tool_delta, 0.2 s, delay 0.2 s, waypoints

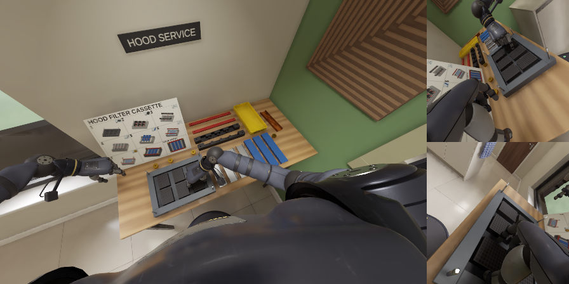R -82 711 204, 0 100 0, -92 0 -39, 41, tips 15 9 124, 15 84 126, 6 45 63, -10 43 56, -22 42 51. L -433 611 198, 0 100 0, -93 0 -38, 40, tips 15 -9 124, 15 -84 126, 6 -44 74, -10 -40 66, -21 -39 60. Base. Head -18 58. Camera 748, 0 85 53, 100 0 0

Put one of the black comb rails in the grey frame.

R473468478500500500488t500510500i500495500m500499511r500497510l501497508 L500499500499499500499t500500500i500500500m500500500r500500500l500500500 B500500500 E499500
